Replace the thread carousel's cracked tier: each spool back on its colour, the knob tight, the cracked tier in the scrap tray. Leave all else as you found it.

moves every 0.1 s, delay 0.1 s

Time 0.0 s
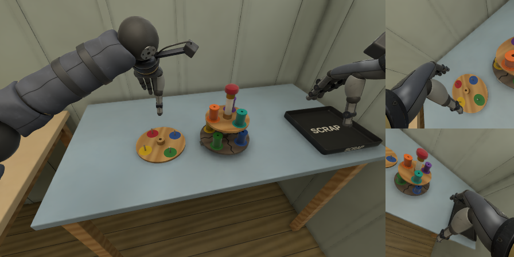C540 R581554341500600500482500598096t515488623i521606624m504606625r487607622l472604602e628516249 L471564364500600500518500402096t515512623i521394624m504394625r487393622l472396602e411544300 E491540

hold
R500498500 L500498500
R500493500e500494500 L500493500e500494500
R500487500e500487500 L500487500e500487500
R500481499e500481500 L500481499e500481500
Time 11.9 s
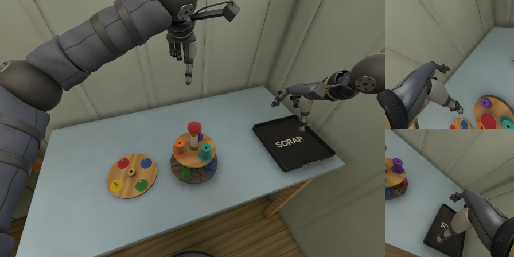C548 R571587348500600500465500594096t515488623i523606624m506606625r490540569l478538567e630562267 L494561369500600500501500400096t515512623i523394624m506394625r490460566l479461559e424541315 E500548

Rl500501494
Rt500506501i500490501m500493500r500500498l501501496 L498503498t500494501i501510501m500507500
Rt500512501i500485501m500488500r500500499 L492509493500501500500t500488501i501515501m500512500
R496499499500501500500t500513501i501487500m500488500 L485518486500502500500t500488501i500513500m500512500
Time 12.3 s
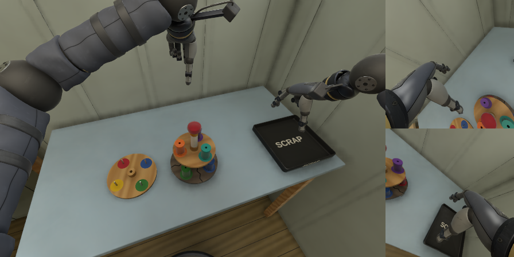C548 R571587348500600500465500594089t515494624i523596626m506600625r490540566l479539560e630562267 L492563367500600500501500400089t515506624i524404626m506400625r490460566l479461559e421542315 E500548

R486499499500504500500t500513500i501489500m500488500 L478527479500503500500t500487500i500511500m500512500
R474499498500509500500t500512500i500495500m500488500 L473533475500503500500t500488500i500512500m500512500
R462499497500514500500t500506500i500494500m500489500 L471535474500504500500t500487500i500513500m500512500
R455499497500517500500t500505500i500495500m501495500 L472536473499504500500t500488500i500511500m500512500
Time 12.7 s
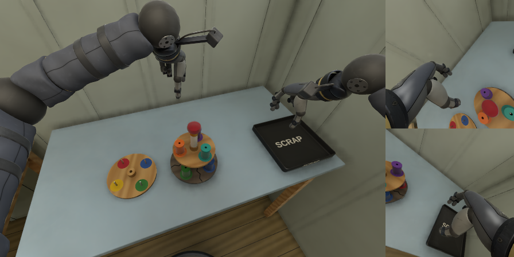C548 R561587347500600500477500597062t515509624i524585625m506584625r490540566l479539560e626565274 L482576357500600501496501400058t515490624i524420625m506416625r490460566l479461559e407552310 E500548

R452498497500518500500i500499500m501500500 L472536473499504500500t500489500i500505500m500511500e462519478
R452498497500518500500t500510500i500497500m500497499r500500499l500500499 L472536474499504500500t500497500i500503500m500505500e462517475
R451498496500518500500t500501500i500499500m500499500r499500500l500499500 L472536473499503500500t500498500m500503500e465517473
R451499496499518500500t500508500i500494500m500494500r500500499l500500499e453500545 L472535473500503500500i500502500e466516471
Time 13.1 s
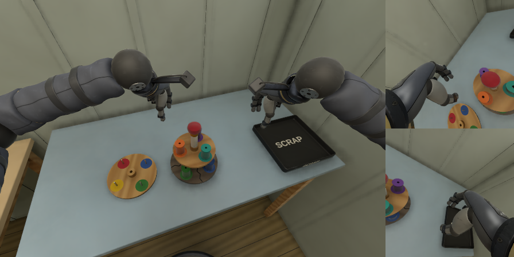C548 R544587346500600500500500600053t515514624i524582625m506582625r490540566l479539559e611569293 L472590347500600500491500400042t515482624i524426625m506425625r490460566l479461559e392560299 E500548

R451499496499518500500t500497500i500499500m500500501r500500501l500500501e455487542 L472535473500504500500t500492499i500505499m500505499r500500498l500500499
R452499496500518500500t500498500i500501500m500501500e453473539 L473537474500504500500t500499500i500501500m500501500r500500499l500501500
R452498496500518500500e451467535 L476539476499503500500t500499500i500499500r500500501
R453498497500518500500i500501500e450468529 L480538481499503500500t500502500r500500501l500500501
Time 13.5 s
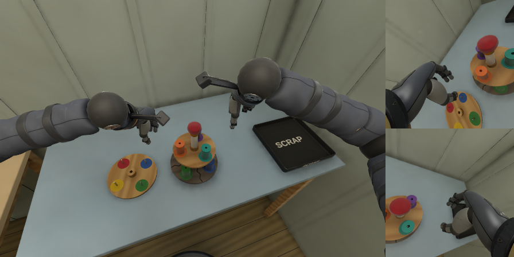C548 R523586344500600500526500596053t515513624i524581625m506581625r490540566l479539560e590560310 L461605336500600500486500401035t515478624i524429625m506428625r490460565l479461559e379566285 E500548

R453499497500518500500l500500499e447465524 L488532489t500501500
R456503497500517500500e449468518 L495523495
R463511497500514500500e456477511 L499513498e498504497
R474517498500510501500e469485506 Le500503499
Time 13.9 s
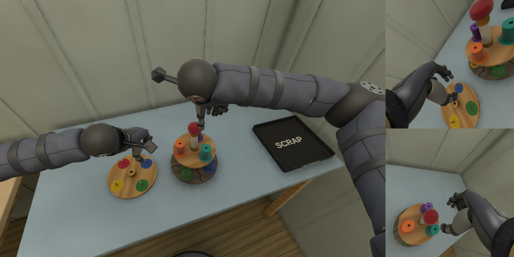C548 R504588342501600500550500587054t515513624i524581625m506582625r490540566l479539559e569548318 L456618331500600500484500401038t515480624i524427625m506427625r490460566l478461560e376569279 E500548

R488522499e486491502
R497520500500508501500e489489501
R501512500499525500500e480475500
R500503500499541500500e465465499
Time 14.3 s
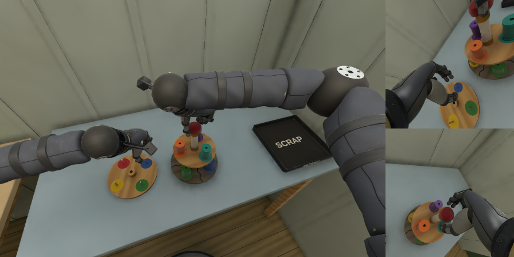C548 R498596342500600500562500578054t515513624i524581625m506582625r490540566l479539559e561541318 L456618331500600500484500401038t515480624i524427625m506427625r490460566l478461560e375570279 E500548

R499499500500547500500e463461495
R499498500500548500500e464466493
R500499500500548500500e473497498
R501499500500540500500
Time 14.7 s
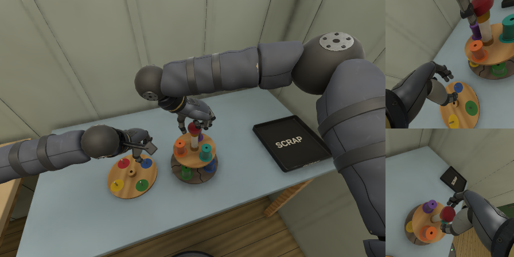C548 R499596342500600500598500521054t515513624i524581625m506582625r490540566l479539559e547530317 L456618332500600500484500401038t515480624i524427625m506427625r490460566l478461560e376569279 E500548

R502501499499522500500
hold
R500500499
hold
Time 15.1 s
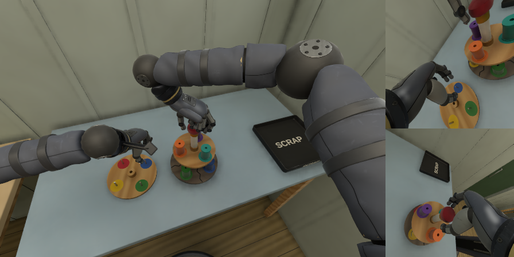C548 R499596342500600499600500492054t515513624i524581625m506582625r490540566l479539559e545533317 L456618331500600500484500401038t515480624i524427625m506427625r490460566l478461560e376569279 E500548

Rt500505500i500495500m500495500
hold
Rt500505500i500495500m500495500
Rt500504500i500495500m500495500
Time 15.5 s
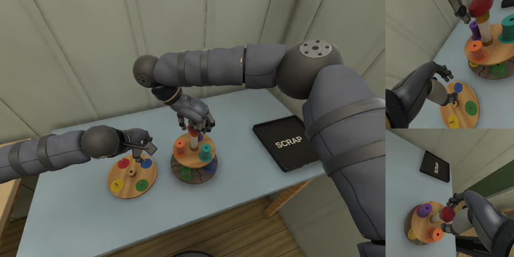C548 R499596342500600499600500493046t515517624i524577625m506577625r490540566l479539559e545533317 L456618331500600500484500401038t515480624i524427625m506427625r490460566l478461560e376569279 E500548

Rt500504500i500495500m500495500
Rt500499500i500495500m500495500
Rt500503500i500498500m500499500
Rt501512498i499495499m500496499r500500498l500500498
